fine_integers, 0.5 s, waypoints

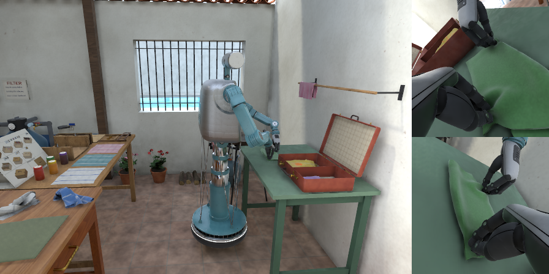R 370 -60 20, 0 0 -100, 77 64 0, 0, tips 16 48 123, 25 51 125, 6 47 124. L 476 95 20, -1 0 -100, 0 100 0, 0, tips 15 -35 125, 20 -49 125, 5 -48 125. Base. Camera -273 -1755 682, 9 96 -27, 100 -9 0
37015,-6008,1976,13271,28439,38,0,1608,4805,12290,2477,5110,12483,620,4741,12450,47621,9475,1966,-38,-31363,-6,0,1482,-3540,12487,2002,-4943,12483,467,-4816,12518,0,0,0

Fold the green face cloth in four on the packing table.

37008,-6017,1862,13273,28436,16,0,1807,6957,11127,1925,3635,11769,508,4001,12020,46733,9580,3862,-64,-31343,-5,0,1865,-6610,11141,1925,-3379,11692,516,-3879,11956,1,-10,0
